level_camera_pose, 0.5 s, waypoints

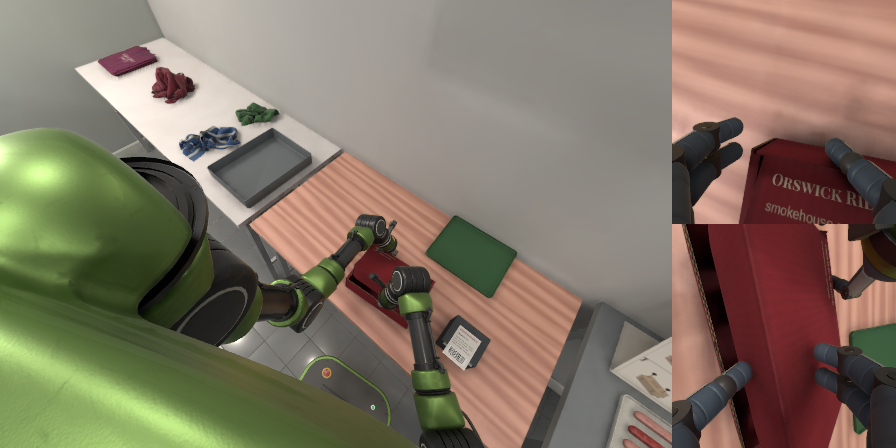R 183 852 305, 18 85 49, 59 -49 64, 51, tips 0 -35 145, 12 33 146, -12 33 146. L 172 917 501, 2 92 40, 83 21 -52, 70, tips 0 44 146, 12 -42 147, -12 -43 147. Base. Camera 1005, 0 84 55, 100 0 0
R546713326518585549559451564051t500500500i500500500m500500500 L543729375502592540583521448070t500500500i500500500m500500500 B500500500

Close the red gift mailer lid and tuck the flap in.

R545716326519584551558449563051i500503500m500502500 L543730375502592540583521448071t500501499i500499500
